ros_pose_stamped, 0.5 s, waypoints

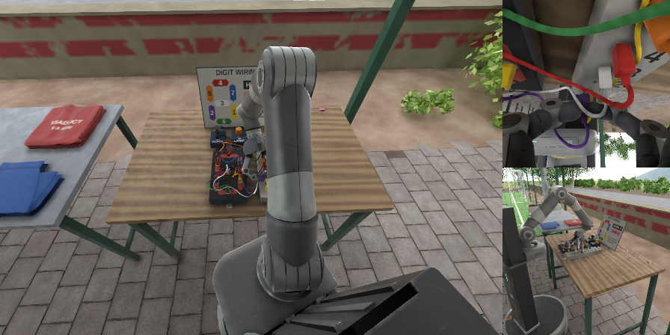R 399 -121 879, -69 10 -71, -18 -98 3, 7, tips 0 -18 157, 30 126 155, 0 12 159, -30 125 157. Base. Head -26 53. Camera 7 124 1559, 54 -26 -80, -44 -90 0
pose: {position: {x: 0.3990, y: -0.1212, z: 0.8789}, orientation: {x: -0.921, y: 0.091, z: 0.378, w: 0.019}}
gripper: {position: 0.0071}
thumb: {thumb_x: 0.0000, thumb_y: -0.0180, thumb_z: 0.1567}
index: {index_x: 0.0303, index_y: 0.1264, index_z: 0.1554}
middle: {middle_x: 0.0000, middle_y: 0.0124, middle_z: 0.1593}
ring: {ring_x: -0.0303, ring_y: 0.1246, ring_z: 0.1572}
base: {forward: 0.0000, left: 0.0000, turn_left: 0.000}
head: {pan: -0.450, tilt: 0.921}

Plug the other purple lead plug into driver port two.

pose: {position: {x: 0.3957, y: -0.1285, z: 0.8688}, orientation: {x: -0.922, y: 0.091, z: 0.376, w: 0.020}}
gripper: {position: 0.0000}
thumb: {thumb_x: 0.0000, thumb_y: 0.0041, thumb_z: 0.1423}
index: {index_x: 0.0303, index_y: 0.1264, index_z: 0.1555}
middle: {middle_x: 0.0000, middle_y: -0.0224, middle_z: 0.1321}
ring: {ring_x: -0.0303, ring_y: 0.1260, ring_z: 0.1565}
